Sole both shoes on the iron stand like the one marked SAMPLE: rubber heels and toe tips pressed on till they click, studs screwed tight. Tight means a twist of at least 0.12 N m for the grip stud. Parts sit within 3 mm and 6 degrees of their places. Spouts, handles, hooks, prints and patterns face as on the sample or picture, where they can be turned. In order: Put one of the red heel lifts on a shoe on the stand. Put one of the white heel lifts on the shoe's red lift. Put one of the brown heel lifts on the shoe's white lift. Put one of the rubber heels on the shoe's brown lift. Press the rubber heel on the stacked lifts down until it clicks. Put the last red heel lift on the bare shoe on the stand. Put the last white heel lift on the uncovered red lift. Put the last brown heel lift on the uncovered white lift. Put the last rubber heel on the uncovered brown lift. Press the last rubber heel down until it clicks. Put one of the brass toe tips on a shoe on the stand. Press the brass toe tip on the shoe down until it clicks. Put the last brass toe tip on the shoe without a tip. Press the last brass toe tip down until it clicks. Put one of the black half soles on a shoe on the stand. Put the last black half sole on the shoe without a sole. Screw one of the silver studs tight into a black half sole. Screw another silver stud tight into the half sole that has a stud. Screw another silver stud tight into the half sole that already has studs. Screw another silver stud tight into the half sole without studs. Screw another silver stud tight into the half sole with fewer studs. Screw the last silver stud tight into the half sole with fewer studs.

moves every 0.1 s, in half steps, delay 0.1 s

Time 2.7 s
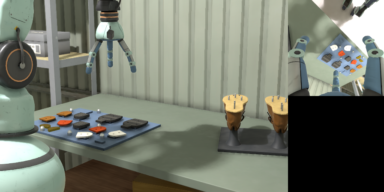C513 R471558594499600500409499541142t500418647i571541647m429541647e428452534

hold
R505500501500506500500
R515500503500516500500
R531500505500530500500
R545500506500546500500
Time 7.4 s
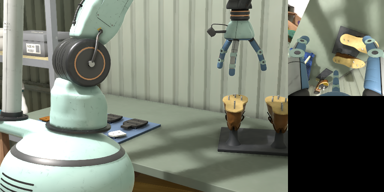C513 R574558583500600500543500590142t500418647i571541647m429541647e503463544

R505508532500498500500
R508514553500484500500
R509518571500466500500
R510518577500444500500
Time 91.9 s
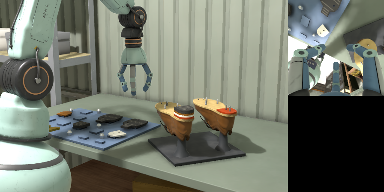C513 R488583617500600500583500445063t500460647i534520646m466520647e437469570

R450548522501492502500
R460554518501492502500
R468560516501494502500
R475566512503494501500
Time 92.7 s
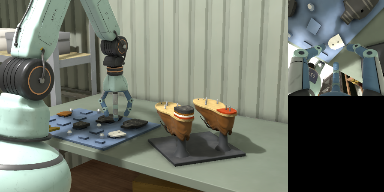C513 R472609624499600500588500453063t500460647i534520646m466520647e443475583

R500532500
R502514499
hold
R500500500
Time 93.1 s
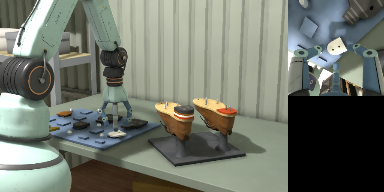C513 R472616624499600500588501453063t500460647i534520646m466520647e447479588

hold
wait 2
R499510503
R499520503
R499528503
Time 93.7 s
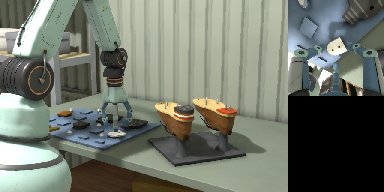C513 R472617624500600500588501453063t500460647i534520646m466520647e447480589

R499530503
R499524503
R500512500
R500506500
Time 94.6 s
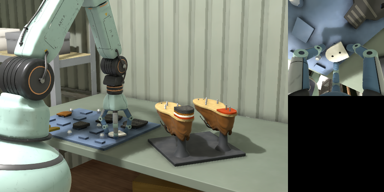C513 R472624625500600500588501453063t500460647i534520646m466520647e450483593

Rt500506500i496497500m504497500
Rt500506500i495497500m504498500
Rt500502499i497498499m502499499
Rt500506498i492495498m507496498
Rt500509497i488493496m512493496
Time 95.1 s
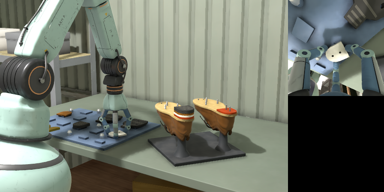C513 R472624625500600500588501453054t500466647i530518647m469518647e450483593

Rt500511497i486492495m513492496
R500494500
R500484500
R502470499m513493496
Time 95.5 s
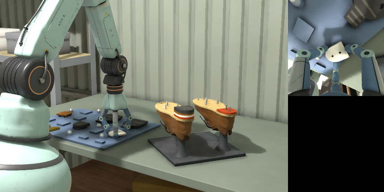C513 R472623625500600500588501453051t500467647i529517646m470517646e450483593

R505452497500498500500
R510436494500494500500
R518428492500488500500
R526426489500484500500
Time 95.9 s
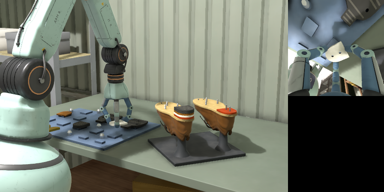C513 R474611624500600501590501456051t500467647i529517646m470517646e446478586

R533426486498482501500
R538432483498480501500
R545436481499478498500
R556436477499474498500
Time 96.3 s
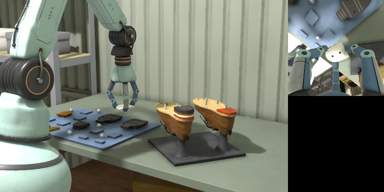C513 R481596621499600501595501470051t500467647i529517646m470517646e441472576

R565438472498472501500
R573438470498468501500
R575440466499464498500
R577444465499464498500
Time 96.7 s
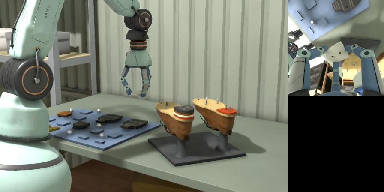C513 R496582615499600501600501493051t500467647i529517646m470517646e440470571

R576450468497466499500
R581458467497464499500
R581464465499464498500
R581472465499466498500
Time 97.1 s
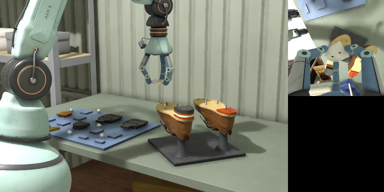C513 R513571607499600501598501520051t500467647i529517646m470517646e444471570

R583478464499466498500
R587484463500464500500
R589490462500466500500
R590498460499468498500i488494496
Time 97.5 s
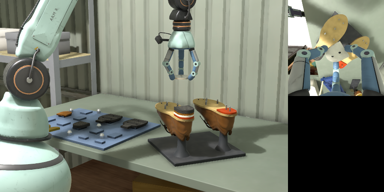C513 R532566599499600501589501546051t500467647i529517646m470517646e454475570

R590502460499468498500
R586506464499472498500
R574512469499478498500
R565518472499482498500
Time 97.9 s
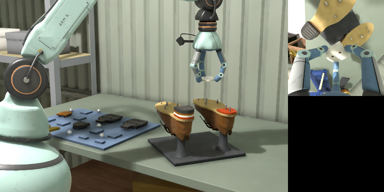C513 R552567591499600501576500565051t500467647i529517646m470517646e469483569

R556524477499484498500
R546534480500486500500
R538540485500488500500
R528544488499492498500
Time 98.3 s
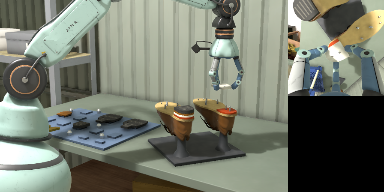C513 R563573586499600501568500573051t500467647i529517646m470517646e480492568

R517548493499494498500
R507540496
R503526498i487495497m513492496
R500512500
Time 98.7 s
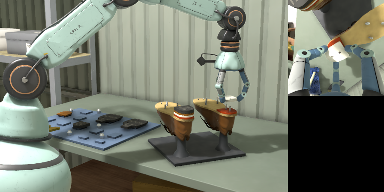C513 R567582584499600500565500576051t500467647i529517646m470517646e485497568

hold
hold
R500500500
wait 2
R499506498502504499500
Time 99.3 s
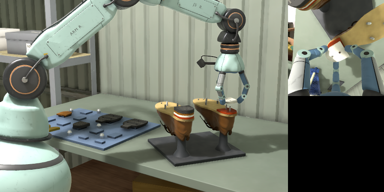C513 R567583584499600500565500576051t500468647i529517647m470517646e485498568

R499512498502508499500
R499512498501508502500
R500508500
R500508500
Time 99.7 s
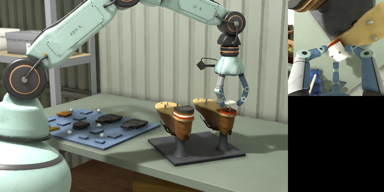C513 R566586584499600501569500573051t500468647i529517647m470517646e485498568

R500510500
R500514500
R500516500
R500516500
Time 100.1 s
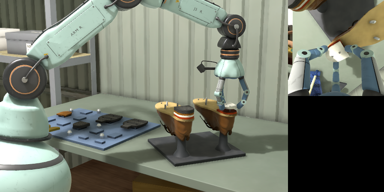C513 R567588584499600501569500573051t500468647i529517647m470517646e486499568

R500514500
R500508500
hold
hold
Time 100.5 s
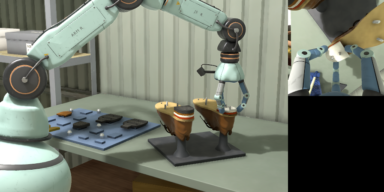C513 R567590584499600501569500573051t500468647i529517647m470517646e487500568

Rt500505498i494497498m507496498
Rt500501500i499500500m501500500
Rt500498500i502501500m498501500
Rt500496500i503502500m497502500
Rt500493500i505503500m495502500
Ri504502500m496502500
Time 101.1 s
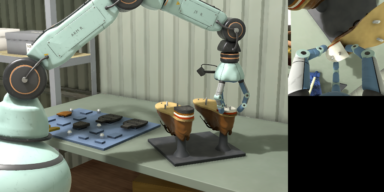C513 R567590584499600501569500573057t500464647i531519647m467519647e487499568

Rt500497500m499501500
Ri501500500
R498492501
R495474503
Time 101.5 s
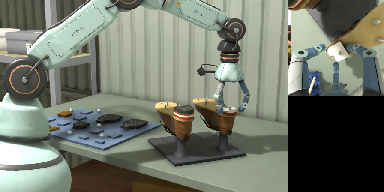C513 R567590584499600501569500573064t500460647i534520647m465520647e487499568

R485462511
R473456520
R458460531
R442468543500498500500
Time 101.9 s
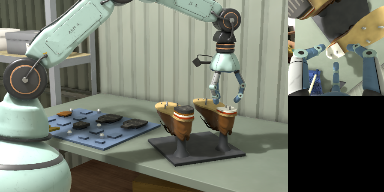C513 R562582587499600501569500572064t500460647i534520647m465520647e483495569

R429478553
R418486559500498500500
R416494562500496500500
R414498563501496502500
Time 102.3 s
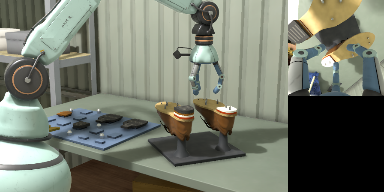C513 R546578599500600501568499574064t500460647i534520647m465520647e471485572

R414500563501496502500
R414502563501496502500
R413504566501496502500
R414506563500496500500
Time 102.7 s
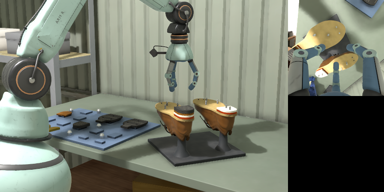C513 R527578613499600501565500576064t500460647i535520647m465520647e459479576

R414508563500494500500
R414510563501494502500
R415510565501496502500
R414512563501496502500
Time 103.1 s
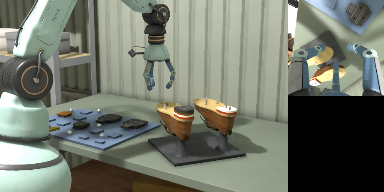C513 R507580627500600501562500578064t500460647i535520647m466520647e450476578

R416514562501494502500
R412514564501494502500
R414514563501496502500
R414514563503494501500
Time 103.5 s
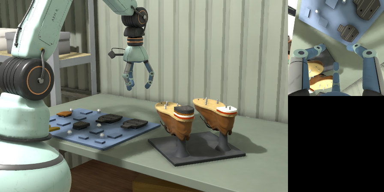C513 R488583641500600500559500580064t500460647i535520647m466520647e444475582

R414516563503494501500
R414516563501494502500
R414514563
R414514563500496500500
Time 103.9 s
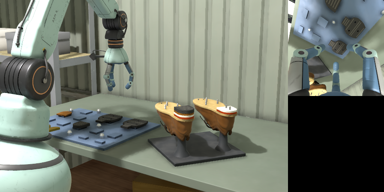C513 R469586655499600501556500583064t500460647i535520647m466520647e440476588

R414514563500494500500
R414516563501494502500
R413516562
R413514562503496501500
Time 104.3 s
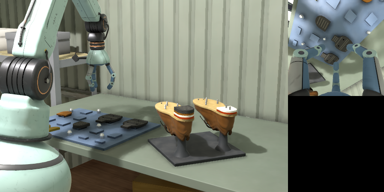C513 R450590669500600500553500585064t500460647i535520647m466520647e435480596

R414514563503494501500
R414516563
R417518560501496502500
R422522557
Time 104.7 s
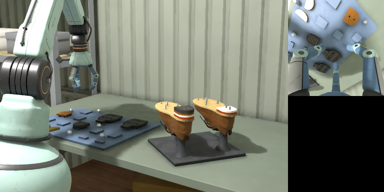C513 R432593683500600500550500586064t500460647i535520647m466520647e429486606

R430530552501496502500
R440538544
R449548536
R460556527500498500500
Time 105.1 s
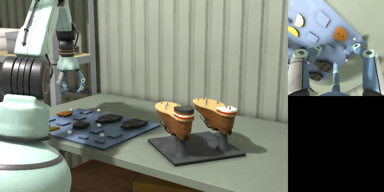C513 R417600694499600500548500588064t500460647i535520647m466520647e423495616

R473560520
R485562513
R492550507
R497530502
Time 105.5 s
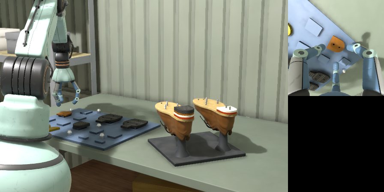C513 R412613698500600500548501588064t500460647i535520647m466520647e419505624

R500514500
hold
hold
R500500500
hold
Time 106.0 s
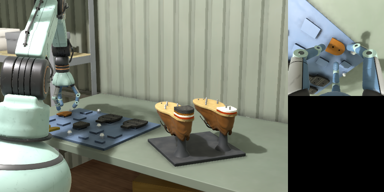C513 R411616698499600500548500588064t500460647i535520647m466520647e419507625

hold
R500510500500498500500
R500520500
R500530500
R500534500
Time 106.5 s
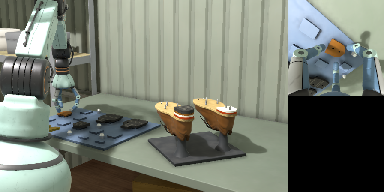C513 R411619698499600500547500588064t500460647i535520647m466520647e419508626

R500526500
R500514500
hold
hold
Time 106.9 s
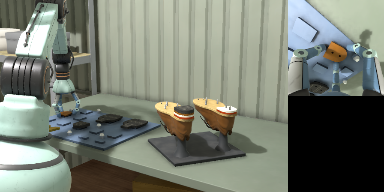C513 R411624698499600500547500588064t500460647i535520647m466520647e419511628

R500500500
hold
Rt500505500i495497500m504497500
hold
Rt500505500m504497500
Rt500505500i495497500m505497500
Rt500505500i499499500m501500500
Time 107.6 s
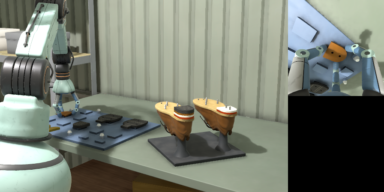C513 R411624698499600500547500588054t500465647i530518647m469518647e419511628

Rt500503499i496497499m504498499
Rt500506498i491494497m509495497
Rt500509497i486492495m514491495
R500498500
R500488500m513493496
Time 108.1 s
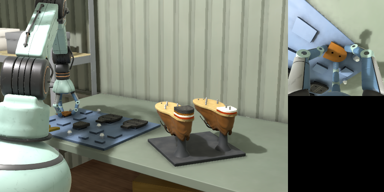C513 R411624698499600500547500588052t500467647i529517647m470517646e419511628

R502476499
R505454497502502499500
R511436491500506500500
R521428484500510500500
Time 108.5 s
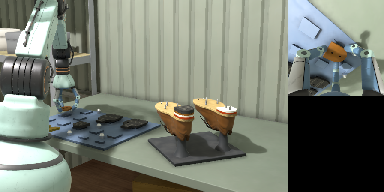C513 R412616697500600501548499588051t500467647i529517646m470517646e419507626

R529432479500514500500
R541438472500518500500
R551442464498522501500
R562450455498524501500
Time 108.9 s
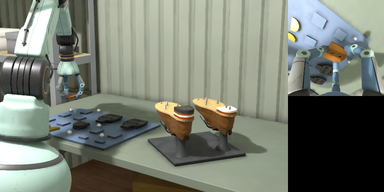C513 R420602692500600501558499582051t500467647i529517646m470517646e422497618

R571460450500526500500
R578466443500530500500
R582470441498534501500
R583472440497536499500
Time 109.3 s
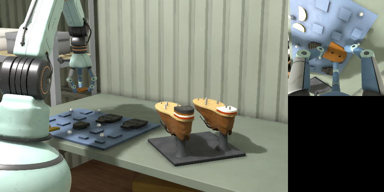C513 R435593680499600501574500567051t500467647i529517646m470517646e429487607

R582472441497536499500
R578472443500536500500
R580472442500538500500
R576474444497538499500i487494496
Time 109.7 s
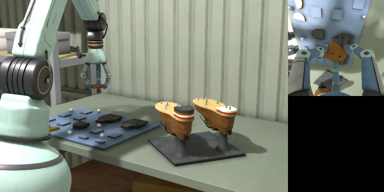C513 R453587667499600502590500544051t500467647i529517646m470517646e435480596

R575476445497536499500
R571478447499536498500
R573480446499538498500
R573482446500538500500
